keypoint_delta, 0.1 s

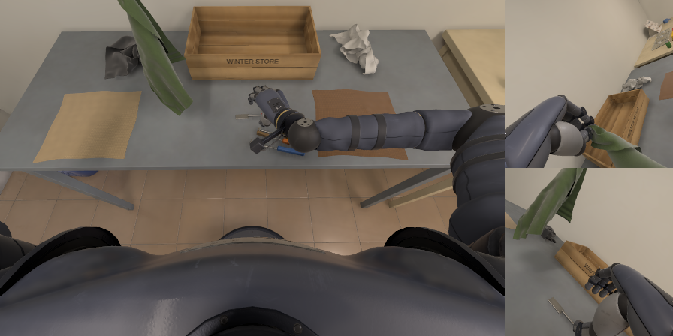R 16 477 401, -23 86 45, -38 -51 77, 53, tips 15 13 124, 21 80 126, 4 81 125, -12 81 122, -27 83 109. L -263 191 481, 32 89 31, -63 45 -63, 0, tips 15 -55 118, 23 -57 126, 4 -48 122, -12 -50 122, -28 -52 110. Base. Head 0 66. Camera 597, 0 91 41, 100 0 0

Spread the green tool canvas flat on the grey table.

R492502500479496513467477505t500498500i500502500m500501500r500501500l500501500 L499498500502499501502499501t505478485i497523489m501504498r500500500l500500500 B500500500
